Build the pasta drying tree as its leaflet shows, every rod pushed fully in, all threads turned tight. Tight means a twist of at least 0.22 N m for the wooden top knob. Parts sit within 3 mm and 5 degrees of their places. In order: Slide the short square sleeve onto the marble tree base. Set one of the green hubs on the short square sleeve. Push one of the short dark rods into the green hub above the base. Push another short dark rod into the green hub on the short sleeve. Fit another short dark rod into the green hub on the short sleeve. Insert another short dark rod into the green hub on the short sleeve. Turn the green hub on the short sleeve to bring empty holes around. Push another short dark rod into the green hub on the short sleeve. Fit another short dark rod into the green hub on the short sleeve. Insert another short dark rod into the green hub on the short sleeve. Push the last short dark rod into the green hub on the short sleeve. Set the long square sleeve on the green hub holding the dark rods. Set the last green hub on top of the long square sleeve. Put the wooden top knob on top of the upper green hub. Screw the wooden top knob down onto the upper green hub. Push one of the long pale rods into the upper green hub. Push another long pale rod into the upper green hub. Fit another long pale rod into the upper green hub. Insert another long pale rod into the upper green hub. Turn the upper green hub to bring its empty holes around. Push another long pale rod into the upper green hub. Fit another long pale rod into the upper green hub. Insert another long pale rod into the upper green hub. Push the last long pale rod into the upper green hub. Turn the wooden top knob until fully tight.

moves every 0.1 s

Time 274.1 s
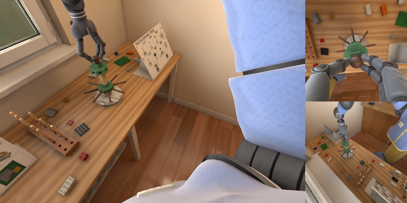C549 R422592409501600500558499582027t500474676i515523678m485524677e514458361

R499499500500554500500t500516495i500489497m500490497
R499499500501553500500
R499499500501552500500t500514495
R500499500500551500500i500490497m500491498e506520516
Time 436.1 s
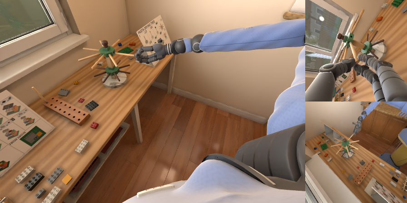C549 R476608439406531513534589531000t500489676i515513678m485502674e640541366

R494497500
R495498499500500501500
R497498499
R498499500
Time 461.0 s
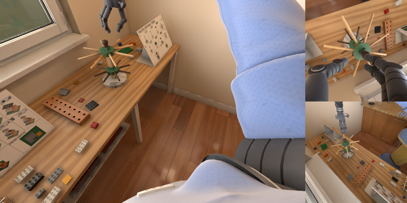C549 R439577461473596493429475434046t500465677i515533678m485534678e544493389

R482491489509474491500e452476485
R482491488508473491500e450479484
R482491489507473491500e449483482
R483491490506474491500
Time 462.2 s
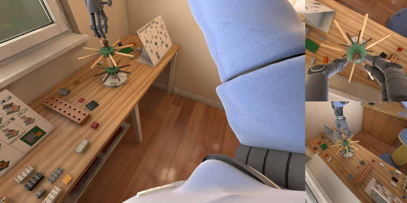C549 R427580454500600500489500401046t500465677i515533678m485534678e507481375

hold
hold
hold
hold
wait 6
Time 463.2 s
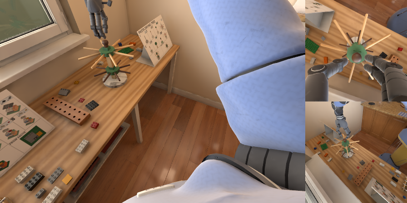C549 R427580454500600500489500401046t500465677i515533678m485534678e508481376

R498505499
R496512499
R496519498
R497521498
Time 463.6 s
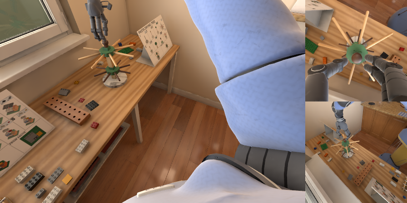C549 R426585454500600500489500401046t500465677i515533678m485534678e507484377

R498518498
R499512498
R500507498
R500503499
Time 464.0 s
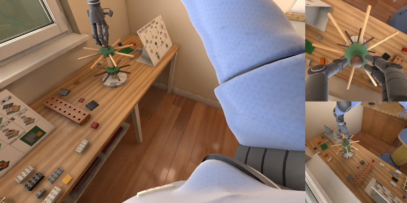C549 R425591454500600500489500401046t500465677i515533678m485534678e508487379

R499501499
hold
hold
R500498498
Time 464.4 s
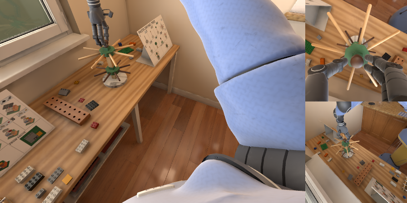C549 R425592454500600500489500401046t500465677i515533678m485534678e508488379

hold
hold
hold
R500499498500501500500t500509500i500491500m500492500
R500499498500502500500t500502500i500498500m500498500
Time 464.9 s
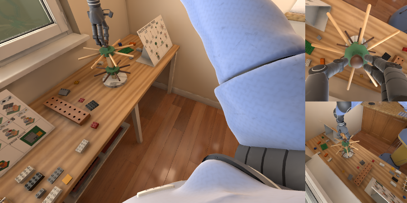C549 R425592454500600500488500401038t500469677i515530678m485530678e508487380

R500498499500505500500t500507498i500494499m500494499
R500498499500509500500t500505500i500495500m500495500
R500498498500517500500t500504500i500495500
R500499498500526500500t500503501i500496500m500496500e496510504
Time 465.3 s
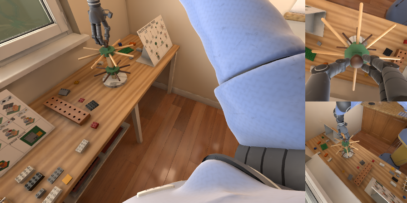C549 R425592454500600500468500405030t500473677i515525678m485525678e509489380

R500499498500537500500t500503499i500498499m500499499
R500499497500546500500t500509497i500494498m500495498
R500500497500550500500t500514495i500490497m500491497
R499499497500551500500
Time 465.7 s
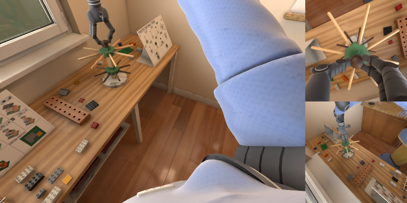C549 R426592454500600500415500448026t500475676i515524677m485523677e510494383

R499499497500551500500t500515495i500490497m500491498e497516505
R499499497500550500500t500514495m500492498
R499499496500548500500e496512504
R498500497500547500500t500513496i500492498m500493498e495508502
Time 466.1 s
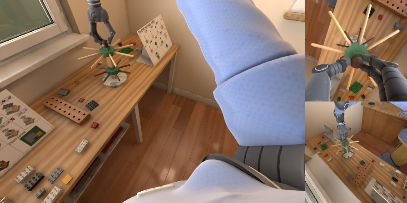C549 R426592454500600500402500520026t500475676i515523677m485522677e512499386

R498499496500547500500e495504500
R498499496500546500500m500494498e494505500
R498500497500546500500e493505500
R497500497500547500500t500512496i500492498e493505500
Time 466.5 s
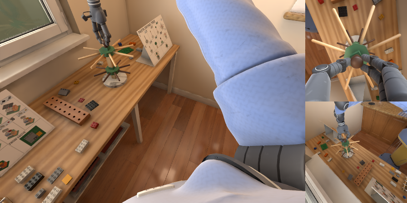C549 R426592453500600500439500579026t500475676i515524678m485523677e512499386

R497499497501547500500t500511496e492505501
R497499497500547500500e493504500
R497500497500542500500e494504499
R498500498500525500500
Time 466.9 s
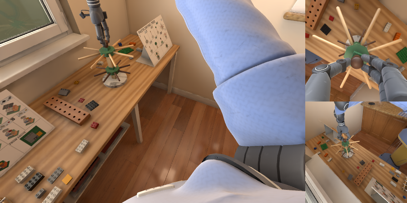C549 R425592453500600500498500600026t500475676i515523678m485525677e511499386

hold
Rt500512496m500489497
hold
Rt500509497i500495498m500492498
R499500498500499500500t500502500i500499500m500498500e495500498
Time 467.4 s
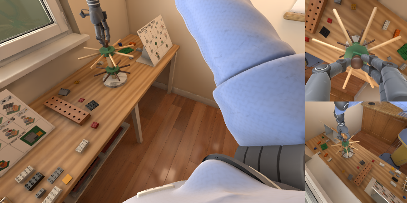C549 R425592453500600500501500600026t500475676i515523677m485525677e511499386

R499500498500497500500t500499500i500501500m500501500e495498497
R500499498500495500500t500498500i500502500m500502500
R500500499500492500500t500496500i500503500m500503500
R500500499500483500500t500495500i500505500m500504500
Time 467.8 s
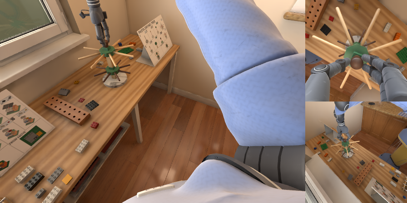C549 R425592453500600500491500600032t500472676i515525678m485528678e511497385

R500499498500473500500t500494500i500507500m500505500
R501498498500463500500i500505500m500502500e495492495
R501498499500454500500m500501500
R500497499500451500500
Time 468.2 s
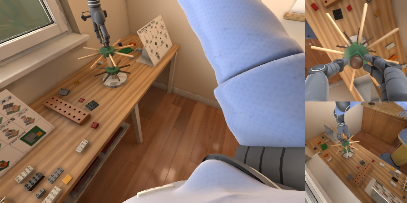C549 R426592453500600500436500577042t500467676i515531678m485531678e510493383

R500498499500450500500e492490493
R500498499500450500500
R500498499500451500500
R501499500500451500500e491489491
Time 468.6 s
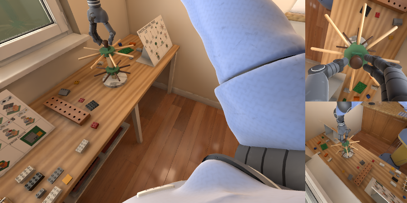C549 R426593454500600499401500512042t500467676i515531678m485531678e508487380

R500498500500450500500
R499498499500450500500
R500498499500455500500
R500499499500474500500
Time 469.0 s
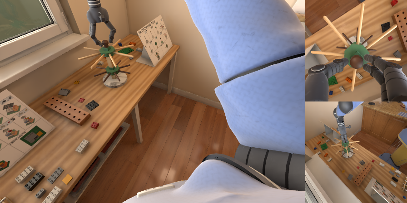C549 R426592454500600499416500446042t500467676i515531678m485531678e505481375

R500498499501492500500
hold
hold
R499499498500501500500t500504500i500496500m500496500
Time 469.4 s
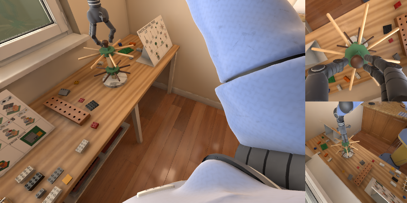C549 R426592454500600500417500444042t500467676i515531678m485531678e505480374

R499499498500502500500t500509500
R499499498500505500500t500504500i500496500m500496500
R500498499500510500500t500504500i500496500m500496500
R500498498500517500500t500499500i500496500m500496500
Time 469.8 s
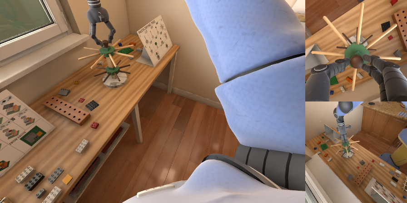C549 R426592454500600500411500454031t500473676i515526678m485526678e506481375

R500498498500525500500i500496500m500496500
R500499498500534500500t500503500i500499500m500499500
R500500497501542500500t500509497i500495498m500496498
R499500498501545500500t500515495i500491497m500492497
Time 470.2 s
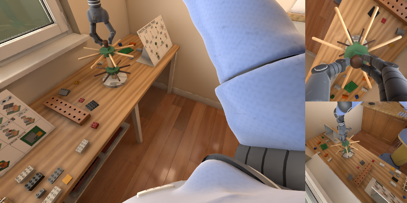C549 R426592454500600500400500507028t500474676i515524677m485524677e509486379

R499499497500545500500t500515495i500490497m500490497e498518508
R499499497500544500500i500490497
R498499497500545500500
R498499498500545500500e497518507
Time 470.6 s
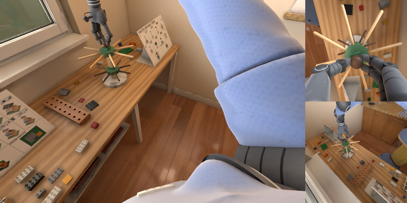C549 R426592453500600500427500568026t500475676i515522677m485524677e510492383

R499500498500543500500m500490497
R499500498500533500500
R500500499500522500500i500494498m500488496
R501500499500516500500
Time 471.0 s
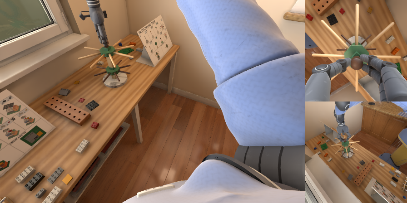C549 R425592453500600500463500593024t500476676i515519676m485526678e511496385

R501500499500515500500t500512496i500497499m500486496
R501500499500515500500e494505500
R501501499500514500500
R501501498500509499500t500511496m500487496
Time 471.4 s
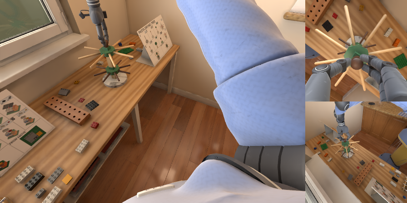C549 R425592453500600500483500599024t500476676i515520676m485526678e511497385

R500499498500499500500i500498499
hold
hold
hold
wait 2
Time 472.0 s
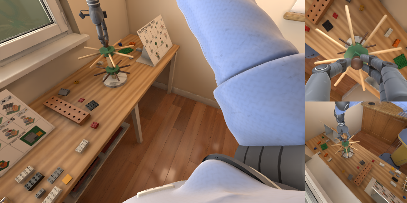C549 R425592453499600500481500598025t500476675i515520676m485526678e511497385

R500499499500501500500t500517494i500492498m500482494e493499498
R500499499500504500500t500519493i500491498m500480493e493497497
R499499498500507500500i500490498e494500498
R499499498500509500500t500519493m500479493
